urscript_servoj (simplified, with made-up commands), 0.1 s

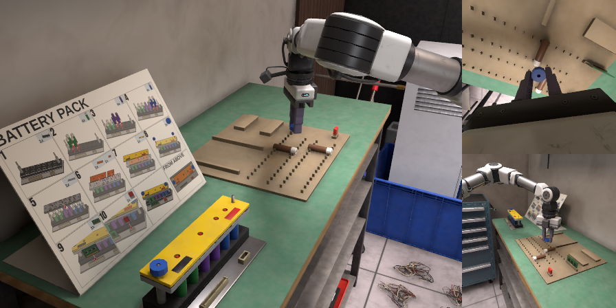R joints -36 109 98 110 75 76 -102, 686 -149 87, 1 -1 -100, 51 -86 1, 26. Torso joints 614. Base. Camera 445 924 557, 33 -83 -45, -93 -37 0
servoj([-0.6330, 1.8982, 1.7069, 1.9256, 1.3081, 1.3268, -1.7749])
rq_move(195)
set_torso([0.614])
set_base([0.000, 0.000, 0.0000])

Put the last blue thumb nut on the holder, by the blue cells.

servoj([-0.8147, 1.8933, 1.6637, 1.9690, 1.3099, 1.3565, -1.9534])
rq_move(215)
